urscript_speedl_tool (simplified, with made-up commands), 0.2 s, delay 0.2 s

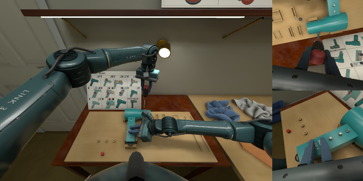R -24 474 258, -79 57 22, 26 0 96, 14. L 58 318 421, 0 100 0, -91 0 42, 31. Base. Head 0 38. Camera 1289, 0 61 79, 100 0 0

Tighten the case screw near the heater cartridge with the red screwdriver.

right: speedl(in_tool([0.000, 0.000, 0.000, 0.00, 0.00, 0.00]), a=5)
right: rq_move(222)
left: speedl(in_tool([0.010, -0.002, 0.000, 0.02, 0.06, 2.20]), a=5)
left: rq_move(255)
set_base([0.000, 0.000, 0.00])
set_head([0.00, 0.00])
